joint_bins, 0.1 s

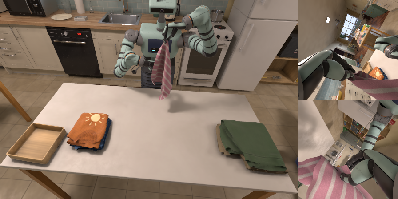R joints 56 22 -10 110 109 -84 -80, 516 12 1069, 67 69 -26, -72 70 0, 14, tips 13 28 103, 17 53 104, 3 57 104. L joints 102 41 -22 77 125 -93 -3, 552 25 1283, 37 -40 -84, 2 90 -42, 0, tips 11 -36 104, 18 -38 104, 3 -37 105. Torso joints 186. Base. Camera 1323 -4 1610, -72 -4 -70, -8 100 2

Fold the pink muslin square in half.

128 128 128 128 128 128 128 58 127 125 129 128 131 129 128 128 128 128 128 128 128 128 128 128 0 128 128 128 128 128 128 128 128 128 128 128 128 128
